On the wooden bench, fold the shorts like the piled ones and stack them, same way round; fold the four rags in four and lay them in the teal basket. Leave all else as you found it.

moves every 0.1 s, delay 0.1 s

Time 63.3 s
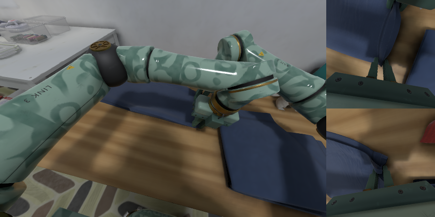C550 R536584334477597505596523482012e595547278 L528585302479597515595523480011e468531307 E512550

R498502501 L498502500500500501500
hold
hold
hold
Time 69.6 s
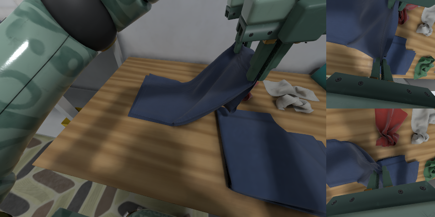C550 R551532330517599496597483482011e581498274 L544532298519598507596483478006e468509302 E512550

R475496503 L474496502
R475496503 L475497502
R474497502501500500500 L475497502
R474498502 L474498501
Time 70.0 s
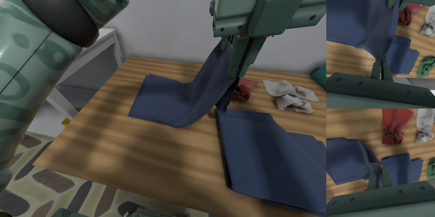C550 R541531332517598496597483482011e571497276 L534531299519598507596483478006e459509305 E512550

R475499502 L474499501e478506507
R476499501 L476499501
R480499500 L481499500
R485499500 L486499499
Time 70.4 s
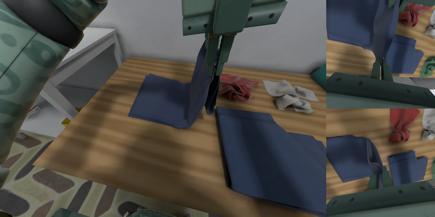C550 R530531333517598496597483482011e562498278 L523531300519598507596483478006e449511308 E512550

R492500500 L492500499
hold
hold
hold
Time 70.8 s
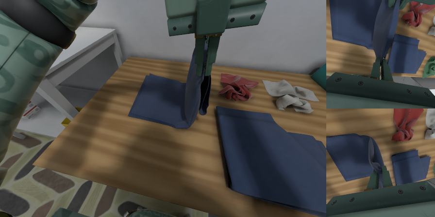C550 R526531333517599496597483482011e558498278 L519531300519598506596483478006e446511309 E512550

hold
R502499499 L501498499 B500500501
R504499498 L503499499500501500500 B500500503
R506499498501501500500 L505499498500502500500 B500500506
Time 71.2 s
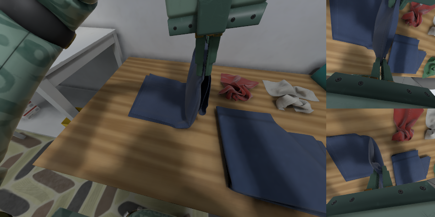C550 R527531333517599496597483482011e558498278 L519531300519598506596483478006e446511309 E512550

R508499497500502500500 L506499497 B500500508
R510499496500502500500 L508499497500502499500 B500500510
R513499495500502500500 L510499496500503499500 B500500512
R515499495500503500500e516501499 L511499495500503500500 B500500514
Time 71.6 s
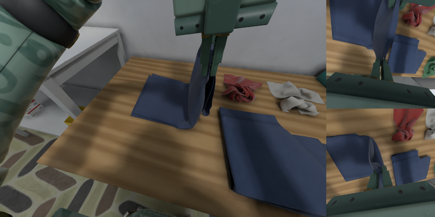C550 R530531332517599496596483479011e563498278 L522531300519598506595483475006e448511308 E512550

R516499494500504500500e517503500 L513499495501503500500 B500500516
R518500493500504500500 L514499495500503500500 B500500518
R519500492500504500500 L515499494500504500500 B500500519
R521499491500504500500 L516499493500504500500 B500500521
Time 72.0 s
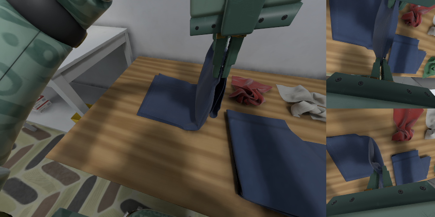C550 R537531330516599496595483474011e571498277 L527531298519598505594483471006e454510307 E512550

R522499491500504500500 L517499492500505499500 B500500522
R522499490499504500500 L517499492500505499500 B500500523
R522499490499504500500 L518499491500504500500 B500500523
R522499489500505500500 L518499491500504500500 B500500523
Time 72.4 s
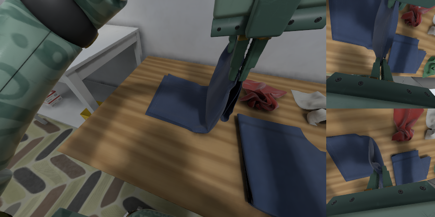C550 R547531326516599494593483468011e580498274 L535531295520598503592483464006e460509305 E512550

R523499488500505500500 L518499490500505499500 B500500524
R522499488500505499500 L517500490500505499500 B500500524
R521500488500504499500 L516499491501505500500 B500500523
R521500488500504500500 L516499491501505500500 B500500522
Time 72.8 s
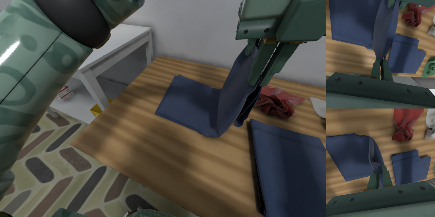C550 R558531321516598493590483461011e591498269 L543531291520598502589483457006e468507301 E512550

R520499488500504500500 L516499490500504499500 B500500521
R518499488500504500500 L514499490500504499500 B500500520
R517499489500504500500 L513499491500504500500 B500500519
R515499490500504500500 L512499492500503500500 B500500517
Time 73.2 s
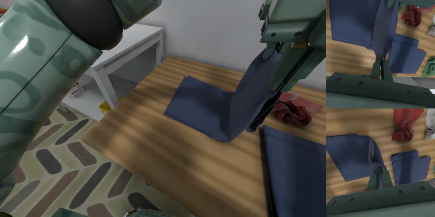C550 R566531317515599493588483456011e598498264 L549531287520598501586483452006e474507298 E512550

R513499490499503500500 L511499492500503500500 B500500516
R512499491499503500500 L509499493500503500500 B500500515
R510499492500502500500 L507499494500502499500 B500500512
R508499494500502500500 L506499495500502499500 B500500509
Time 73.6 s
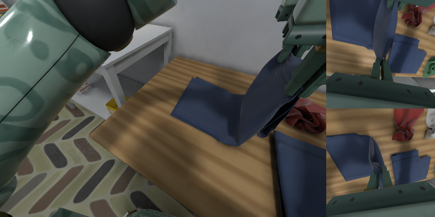C550 R572531313515598491586483452011e603498260 L554531284520598500584483448006e478506295 E512550

R507499495 L505499495 B500500507
R504499496500501500500 L503499497 B500500506
R502499497 L502499498e503502500
Le502503500
